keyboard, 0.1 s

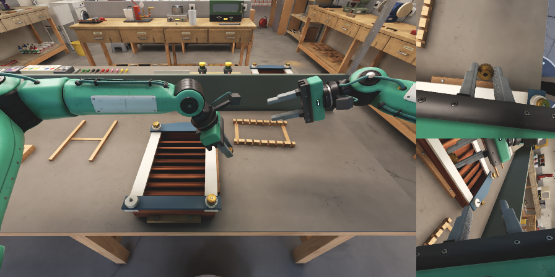R 192 290 421, -89 42 16, -38 -90 23, 44. L 62 393 356, 51 86 -2, -4 0 -100, 24. Base. Head 0 44. Camera 542, 0 70 72, 100 0 0

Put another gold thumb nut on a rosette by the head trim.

R> a16 r5 w7 i3 q3 j5 L> a2 r16 w10 l7 x24
